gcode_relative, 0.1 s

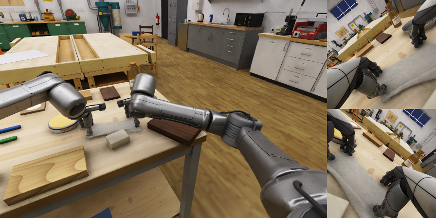R 731 -201 17, 2 0 -100, 100 2 2, 67, tips 13 17 134, 25 101 135, 6 101 135, -11 101 131. L 744 -21 15, 2 -1 -100, -100 9 -2, 41, tips 18 -46 132, 25 -106 135, 7 -101 135, -11 -101 132. Camera 135 -42 449, 76 -39 -52, -46 -89 0

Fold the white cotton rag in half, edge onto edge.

T1 G91 G1 X0.4 Y0.2 Z3.8 A0.0 B0.0 C0.0 S76.2
T2 G91 G1 X-0.1 Y-0.4 Z3.1 A0.0 B0.0 C0.0 S41.6
